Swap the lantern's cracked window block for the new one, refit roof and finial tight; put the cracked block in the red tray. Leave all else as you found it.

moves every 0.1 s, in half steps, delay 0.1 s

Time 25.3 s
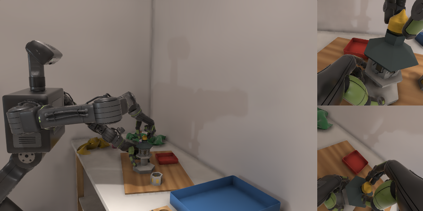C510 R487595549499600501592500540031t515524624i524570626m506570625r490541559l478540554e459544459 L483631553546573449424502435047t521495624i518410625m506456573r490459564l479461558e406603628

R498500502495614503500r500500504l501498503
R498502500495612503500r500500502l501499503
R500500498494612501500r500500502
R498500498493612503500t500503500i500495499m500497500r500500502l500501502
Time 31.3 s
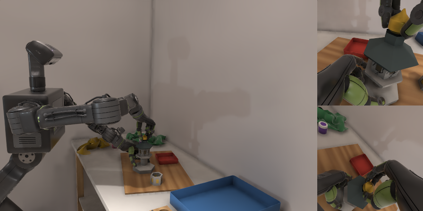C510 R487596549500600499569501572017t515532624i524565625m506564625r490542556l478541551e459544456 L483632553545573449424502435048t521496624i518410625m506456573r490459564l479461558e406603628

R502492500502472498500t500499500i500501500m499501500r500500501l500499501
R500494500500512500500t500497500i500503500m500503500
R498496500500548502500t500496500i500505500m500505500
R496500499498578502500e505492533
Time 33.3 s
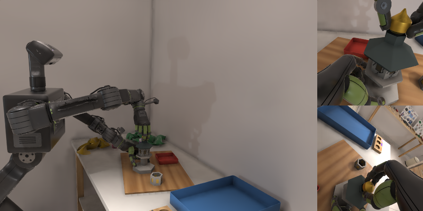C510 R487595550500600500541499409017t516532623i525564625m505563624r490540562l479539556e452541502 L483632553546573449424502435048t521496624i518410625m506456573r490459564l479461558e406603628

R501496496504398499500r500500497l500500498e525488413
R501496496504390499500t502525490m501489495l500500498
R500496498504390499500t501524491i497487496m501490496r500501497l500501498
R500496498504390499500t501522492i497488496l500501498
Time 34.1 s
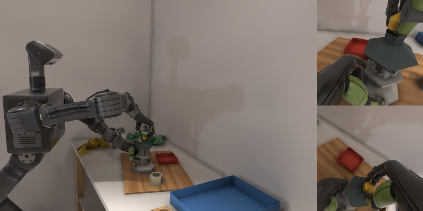C510 R487596549500600500591500542017t516531624i524565625m505563625r490541557l478541552e459540463 L483632553545573449424502435048t521496624i518409625m506456573r490459564l479461558e406603628

R500494500504416499500t500514495i498491497m501493497r500501499
R500494500504440499500t500506499i499496499m500497499
R500492500502462500500t500499500i500501500m500501500r500499501
R500494500502482500500t500498500i500503500m500503500r500499501
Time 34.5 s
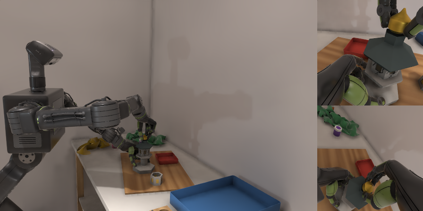C510 R487596549500600500555500583019t516530624i524565625m505563625r490542556l478541551e459546453 L483632553545573449424502435048t521496624i518410625m506456573r490459564l479461558e406603628

Rt500496500i500504500m500505500
R498498500i500504500
Ri500501500
Rt500498500m500501500r500500502l501498502
R500500500498522502500t499498500m501501500r500499506l501498505
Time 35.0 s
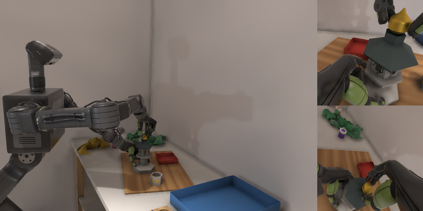C510 R487596549500600501551499586028t516526624i524570625m505568625r490541557l478541551e459547453 L483632553545573449424502435048t521496624i518409625m506456573r490459564l479461558e406603628

R498500500498548502500m501501500
R496500501498574502500i500501500r500500503e505492533
R496502501496594501500t500499500r500500502l500500502
R498500502496606501500t500499500r500500502
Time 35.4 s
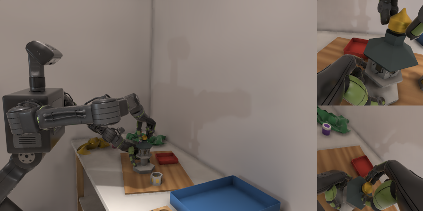C510 R487596549499600500576500565030t515525624i524569625m506569625r490540563l479539556e459545456 L483632553545573449424502435048t521496624i518409625m506456573r490459564l479461558e406603628

R500498502496610501500r500500502l500500502
R500500502496612501500r500500502l500500502
R498500500496612501500
R498498500496612501500l500500501
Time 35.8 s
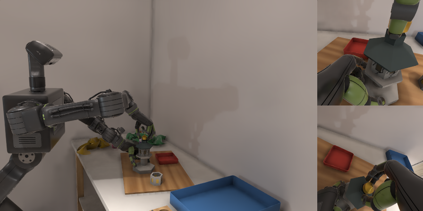C510 R487596550500600501600500490031t515524624i524570625m506569625r490540565l479539558e459541474 L483632553545573449424502435048t521496624i518409625m506456573r490459564l479461558e406603628

R498500500495610503500t500502500i500498500m500498500
R498500500495606503500t500504500i500495500m500495500
R496500499495598503500t500504500i500495500e469502584
R496500497498578502500t500504500i500495500m500495500e471488570
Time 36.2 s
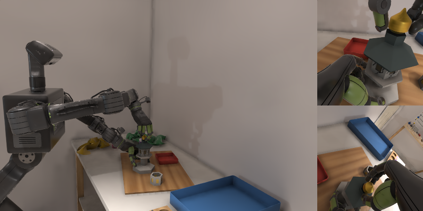C510 R487595550500600500560500420027t515526624i524568625m506567625r490540566l478539559e455543495 L483632553545573449424502435048t521496624i518409625m506456573r490459564l479461558e406603628

R498496500500554500500t500503500i500499500m500500499e475486547
Rt500499500i500499499m500498499
R498498500500496500500t500509497i499494498m500494497r500500499l500500499
R498498498500466500500t502520493i498488496m499487495r500500497l501500497e512496475
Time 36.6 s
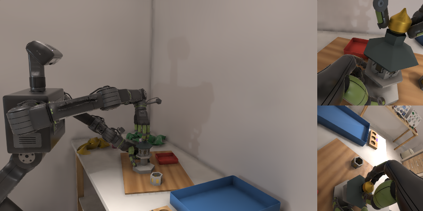C510 R487595550500600500523500403023t515529624i524566626m506567626r490540566l478539559e450541505 L483632553545573449424502435048t521496624i518409625m506456573r490459564l479461558e406604628

R498498498502440498500t503528489i497484495m499484493e523498453
R498498498502418498500r500500497l501501497
R499496496502400498500t502526490i498485495m500486494r500500497e527492417
R501496496504390499500l500500498
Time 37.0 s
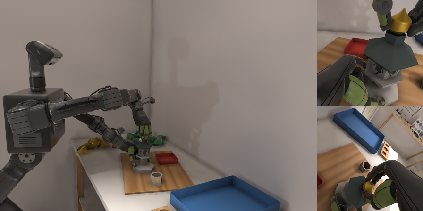C510 R487595550500600500559500419017t516532623i524564625m505564625r490540563l479540556e454540496 L483632553545573449424502435048t521496624i518409625m506456573r490459564l479461558e406603628

R500496498504390499500r500500497l500500498
R500496498504390499500
R500496498504388499500t501526490m500487495r500501497l500501498 Lt494497500
R498496498505390497500 Li498505500
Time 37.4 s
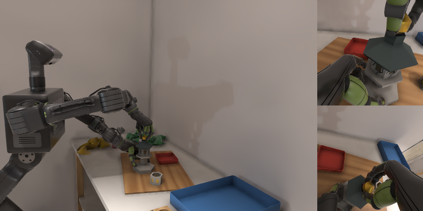C510 R487596550500600500599500488017t516532624i524563625m506564625r490540559l479540554e459538475 L483632553545573449424502434048t521496624i518409625m506456573r490459564l479461558e406603628

R498494498505392497500t501524490i497487496l500501498 Lm500500499
R500494500504402499500t502523491m500487495r499501499
R500494500504412499500t502521492i498488496m500488495
R500494500504434499500t501511497i499494498m500494498
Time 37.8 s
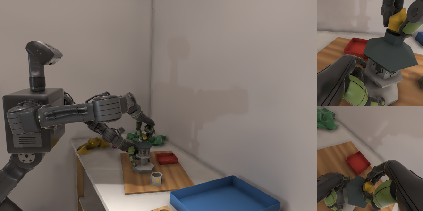C510 R487596549500600500578500563017t515532623i524564625m506565625r490541557l478541551e459543457 L483632553545573449424502434048t521496624i517409625m506456572r490459564l479461558e406603628

R500494500502458498500t499500500i501500500m499500500r501499501l500500501
R500494500500494500500t500498500i500503500m500502500
R498496500500534500500t500497500i500505500m500504500
R496500499498568502500t500497500m500504500e504492527 Li497504501
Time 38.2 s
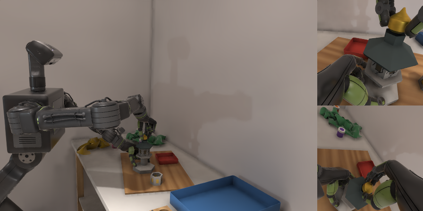C510 R487596549500600500555500583021t515529624i525565625m505566625r491540558l478541552e459546453 L483632553545573449425502434048t521496624i518409625m506456572r490459564l479461558e406603628

R496502499497592504500
R500502500497606504500t500498500m500501500r500500502l500500502 Lm500500501
R500500500496612501500t500498500r499500504 Lt495496500i498506500
R500500502494612501500t500498500m501500500r499499504l501498503 Lt495492500i498511500m500500499r500500499l500500499
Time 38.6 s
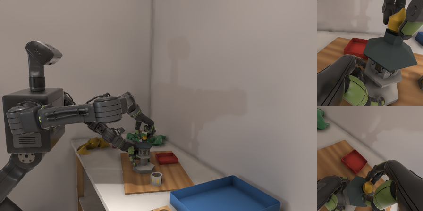C510 R487595549499600501594500535028t515526624i524569625m506570625r491540558l478541553e459543462 L483631553546573450424502434048t521495624i517409625m506456572r490459564l479461558e406603628

R500502500494612501500i499501500r499501504l500499503 Lt495487500i498515500m500500497r500500497l500500498
R498502500496612501500r500501503l500500503 Lt495488500
R498500498495612503500r500501503l500500503 Lt495490500i498512500m500500497r500500497l501500498
R498500498495610503500t500504500i500495500m500495500r500500503l501499503 Lt494491500i498511500m500500497r500500497l501499498
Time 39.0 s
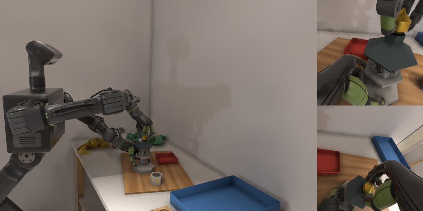C510 R487595550501600501589500455030t515524624i524570625m506569625r490541563l478540557e458541484 L483631553546573449424502435048t521496624i517409625m506456570r490459562l479461556e406603628

R498500498495602503500i500495500e472508591 Lt494492500i498510500m500500497l500499498
R496500499496582501500i500495500m500494500e469492574 Lt494493500i498509500m500500497r499499498
R498498500498558500500t500503500i500496500e472484554 Lt495494500i498507500m500500499r499499500
R498498498500528500500t500503500i500499500m500499499 Lt495495500m500500501l500500501
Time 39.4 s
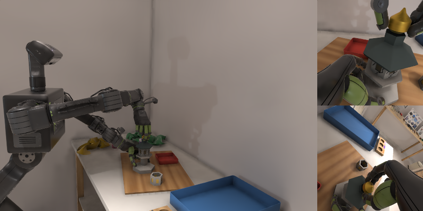C510 R487595550500600500535500406023t515528624i524566626m507566626r490541566l479539559e452542502 L483632553546573449424502435048t521496624i517409625m506456566r490459559l479460554e406603628

R496498497500502500500t500503499i500497499m500496498 Li498506501m500500503r500500502
R496500497500474500500t501514496i499491497m499490496r500500497l500500498e509496479 Lt494496501i498505501m500500503r500501502l500501502
R498498498502446500500t502525491i498486495m499485494e521498457 Lm500500503r500501503
R498498498502422500500t502528489i497485495m499484494r500500497l501500497e526498437 Lt495495500i498506500l501501502
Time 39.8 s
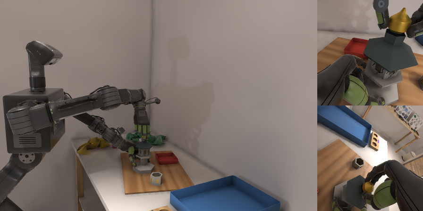C510 R487595550501600500531499405020t516530624i524564625m506564625r490541566l479539559e451541503 L483631553546573449424502435048t521496624i517409626m506456568r490459560l478460555e406603628

R498498498502402498500i497484495r500500497 Lt495490500i498511500r500500501l501500501
R498496498504392499500t501527489r500500497l501501498e524490409 Lt495481499i499520499m500500498r500499499l501499499
R498496498504388499500i498485495r500500497l500500498 Lt496475498i500527498m500500497r500500497l501499498
R500498498504388499500t500524491i498486495m500486494r500500497l500500498 Lt495478499i499523499m500500497r500500497l500500498
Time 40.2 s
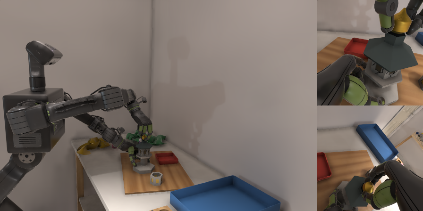C510 R487595550500600500584500446017t516531624i523564625m506563626r490540562l479540556e457539487 L483631553546573449424502435048t521496624i517409625m506456570r490459562l479460556e406603628

R498496498504388499500t500520493i499489496m500488495l500500498 Lt495480499i499521499m500500497r500499497l500500498
R498496498504390499500t500517494i499490497m500490496r500501497l500501498 Lt495483499i499518499m500500497r500499497l500500498
R498496498505394497500t499515495i499492497m499491496l500501498 Lt495485500i499516500m500500497l500499498
R498496498505398497500t499512496i499493498m499492497 Lt495487500i498514500m500499498r500499498l500499498
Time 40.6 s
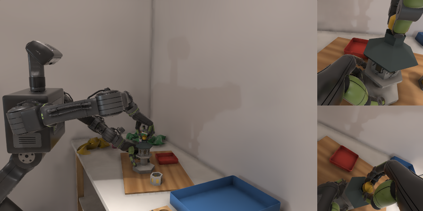C510 R487596550500600500597500526018t516530624i524563625m507564626r490540559l479540553e459540466 L483631553545573449424502434048t521496624i517410625m507456566r490458558l478460553e406603628

R500494500504410499500t499513496r500501498l500501499 Lt495489500i498512500m500499498
R502494500504430499500t500507498i499496499m500495498r500501499 Li498511500r500499499l500499499
R502494498504454499500t500501500i500499500m501499500r500500501l500500501 Lt495490500
R500494498502474500500t501499500i500502500m501502500l500499501 Li498510500
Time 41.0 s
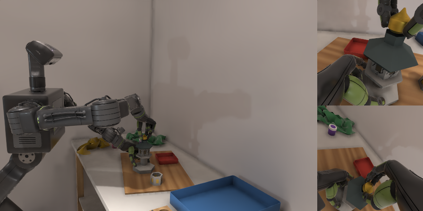C510 R487596549500600500561500580019t515530624i524563625m506564626r490542556l478541551e459546454 L483631553545573449424502435048t521496624i517410625m506455563r490458556l478459551e406603628

Rt500497500i500504500m500504500 Lt494491500m500500501
Rt500496500i500506500m500506500r500499502l500500501 Lr500500501l501500501
Rt499496500m500505500r500498503l500500502 Lt494492500i498509500m500500502l501501501
R500500500500500500500m500502499r500498503l501498503
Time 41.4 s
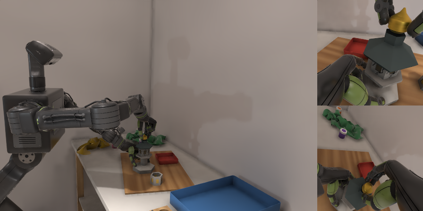C510 R487595549500600501551500586026t516526624i524567625m506568626r490541558l478541553e459547453 L483631553545573449424502435048t521496624i517409625m506455563r490457556l478458551e406603628

Ri499500500r500500505l501498503 Lt494493500i498508500m500501502r500501501l500501501
Rl501499503 Lt494494500i498507500m500501502r500501502l500500501
R498500498500512500500r500501503 Lt494496500i498506500m500501503r500501503l500501502
R498502498498538502500r500500502l500500502 Lm500500503l501501502
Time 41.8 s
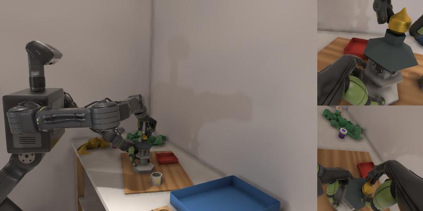C510 R487595550500600501551500586031t515523624i524570625m506570625r491540564l479539556e459547453 L483631553545573449424502435048t521496624i517409625m506456566r490458558l478459553e406603628

R496502499498564502500l500500502e502482525 Li498505500m500500503r500500503l501501503
R496500501498586502500e506490541 Lt494497500
R498500502498602502500 Lm500500502r500501502l500500502
R500500502496610501500 Li498504501m500500502r500501502
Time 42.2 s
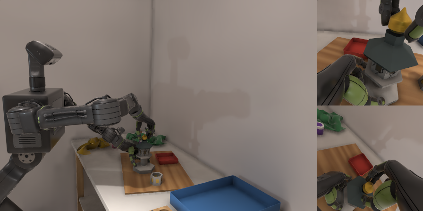C510 R487596549500600500583500556031t515523624i523569625m506570625r491540565l479539559e459545458 L483632553545573449424501435048t521496624i517409625m506456569r490459562l479460556e406603628

R500500502496612501500 Ll500500501
R498500500495612503500e492482604
R498500498495612503500 Li498505500m500500501
R500498500496614501500 Lt495492500i498509500m499500500
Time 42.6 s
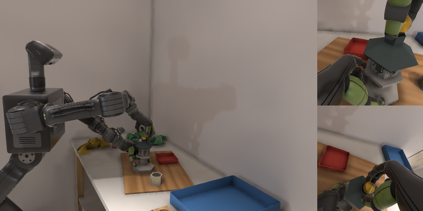C510 R487596550500600501598500478031t515523624i523569625m506570625r491540566l479539559e459541477 L483631553546573449424502435048t521496624i517409625m506456571r490460564l479460557e406603628

R498500500495610503500t500505500i500495500m500496500 Lt495487500i498514500m500500497r500500497l500499498
R498500500495602503500 Lt495488500i498513500
R498500498495588503500i500495500m500496500e470502578 Lt495490500i498511500m500500497l501499498
R496500497498562502500t500504500i500499500m500496500e471480556 Lt494491500i498510500m500500497r500500497l501499498
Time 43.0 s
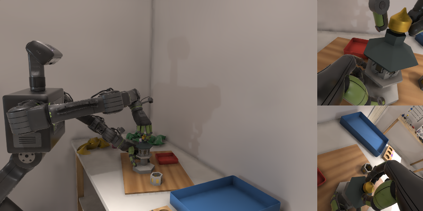C510 R487595550500600500551500414025t515527624i524566626m506567625r491540566l479539559e454544498 L483631553546573449424502435048t521496624i517410625m506456569r490460561l478460556e406603628

R498496500500536500500t500501500i500498499m500499500 Lt494492500i498508500m500500497
R498496500500506500500t501511497i499493498m500496498r499501499l500500499 Lt494494500i498507500r499499498
R498498498500480500500t502522492i498487496m499490495r500500497l500500498 Lt494495500i498506500m500500501r499499500l500501500
R499498496502452498500t503528489i498483495m499486494r500500497l501500497e518492460 Lm500500502r500499502l500501501
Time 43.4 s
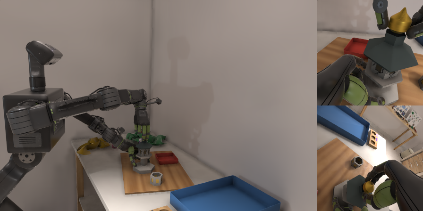C510 R487595550500600500524500403021t515530624i524566625m506566625r490540565l479539559e451542505 L483632553545573449424502435048t521496624i517409625m506456566r490459559l479459554e406603628

R499498496502426498500r500500497l501501497e526496435 Lt494496500i498505500m500500503l500501502
R499496496502406498500t502527489i498483494m500487495r500500497e528496421 Lm500500503r500500503
R500496498502394498500r500500497l500501498 Li498504500l500501502
R500496498504390499500t502527489m500488495r500500497l500500498 Lt494497501m500500502r500501502
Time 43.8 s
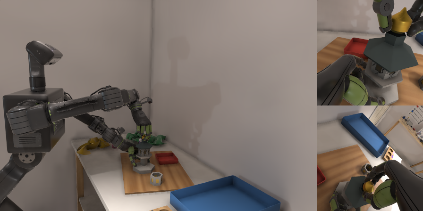C510 R487596550500600500568500427018t516531624i524564625m506564624r490540561l479540555e455540493 L483632553545573449424502435048t521496624i517409625m506456569r490459561l478460555e406603628

R500496498504388499500t502525490i497486495m500489495l500500498 Lm500500502
R498496498504388499500t503524491i497487496m500490496r500501497l500501498 Lr500500501l501500501
R498496498504390499500t502522492i498488496l500501498 Lt494497500i498505501r500500501
R500496498505392497500t502521492i498488496 Lt494492500i498510501
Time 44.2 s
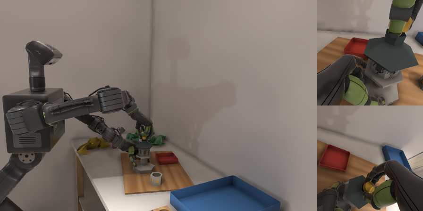C510 R487596550500600500600500501018t515531624i524564625m506564624r490540558l479540553e459538472 L483632553545573449424501435048t521496625i517409625m506456571r490460563l478461557e406603628

R500494498505396497500t502520493m500491497r499501499l500501499 Lt494487500i498514501m500500497r500499498l500499498
R500494500504406499500t502519493i498489496 Lt495483499i499519500r500500497
R500494500504424499500t501513496i499492498m500494498r500501500 Lt495479499i499522499m500500497r500500497l500500498
R500494500504448499500t500503499i500498499m500498499r501500500l500499500 Lt496475498i500526498m500500497r500500497l500499498
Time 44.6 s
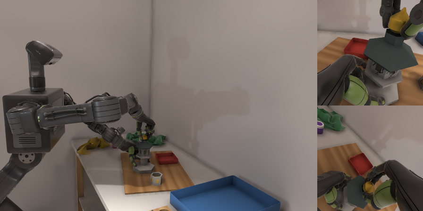C510 R487596549500600499572501570018t515531624i524564625m507565625r490541556l478542551e459543456 L483631553546573449425502434047t521495625i517409626m506456569r490459562l479460556e406603628

R500494500502478498500t500499500i500502500m500501500r501499500 Lm500500497l501499498
R498496502500520500500t500497500i500504500m500504500 Lt495476498i499525498m500500497r500499497l501499498
R496498499498556502500t500496500i500505500m500505500e503486523 Lt495478498i499524498m500500497l500499498
R496500499497584504500t500497500e506494539 Lt495479499i499523499m500499498r499499498l500500498
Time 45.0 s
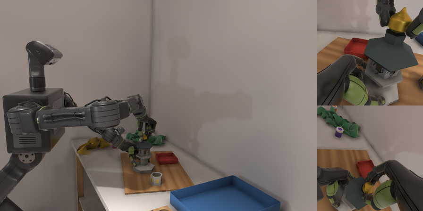C510 R487596549500600501560500580023t515528624i524566625m507566625r491541557l478541551e459545453 L483631553546573449424502434047t522495625i518410626m506456566r490459559l479459553e406603628

R500502500498600502500t500497500m500501500r499500503l501499503 Lt495481499i499521499m500499498r499499498l500500498
R500502500496608501500r499499504 Lt495483499i499519499
R500500500496612501500i499501500r499500507 Lt495484499i499518499r500499499
R498500500495614503500r500500505l500499505 Lt494485499i498517499
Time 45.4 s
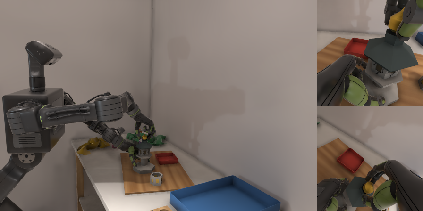C510 R487596550500600501597500524030t515524624i524569625m507569625r490540559l479540554e460542465 L483631553546573449424502435047t522495625i518410625m506455563r490458556l478459551e406603628

R498500500493614503500m500501500 Lt494486500i498516500
R498500500493614503500r500500502 Lt494489500i498513500
R498500498496610501500t500504500i500495500m500496500r500500502l500500502 Lt494491500i498510500
R498500498496604501500e475514587 Lt494493500i498509500m500500501r500500501l500500501
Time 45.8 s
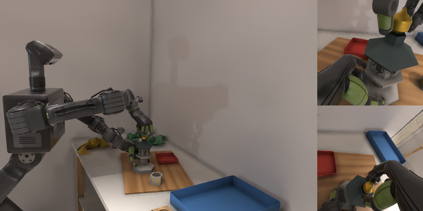C510 R487595550500600501582500443031t515524624i523570625m507570625r490540564l478539558e457542487 L483631553546573449424502435047t522495625i518410625m506455563r490457556l478459551e406603628

R498502498495590503500i500495500m500495500e469496582 Li498508500m500500502r500500502l500500502
R498500500498566502500t500503500i500501500m500501500e471484560 Lt494494500m500500503r500501502
R498496500498542500500t500503500i500501500e476486537 Lt494495500i498506500m500501503r500501502l501501502
R498498498500514500500 Lt494496500m500501503r500501502l501501502
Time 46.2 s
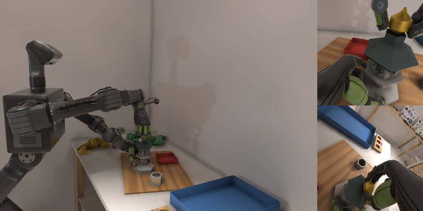C510 R487595550500600500530500405023t515528624i524567626m507566625r490540566l478539559e452542504 L483632553545573449424502435048t522495624i518410625m506455565r490458558l478459552e406603628

R498498498500486500500t501507499i499494499m499494499r500500499l501500499 Li498505500m500501503r500501503l501501502
R499498496500456500500t502517495i499488497m499489497r500500497l501501498e516498462 Lt493497500m500500503r500501503l500501502
R501498496502432498500t503523491i498485495m499486495l501501497e527506441 Lm500500503l500501502
R501498496504410499500m500489496r500500497 Li498504500r500500502l500500502
